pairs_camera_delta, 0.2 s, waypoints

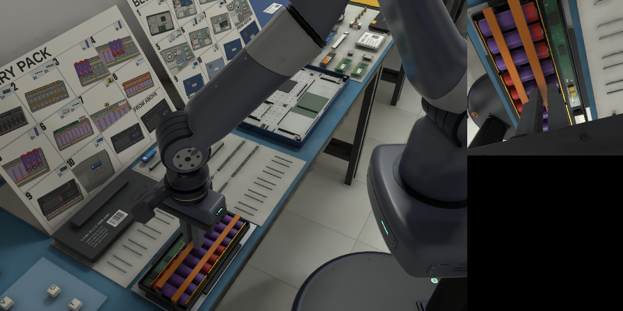R -69 145 785, 1 74 67, -86 -34 39, 9. Camera 687, -1 -74 -68

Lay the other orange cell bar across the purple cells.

position x=-2 y=+5 z=+5 rotation rx=+0.0 ry=-0.1 rz=+0.1 grip=-9
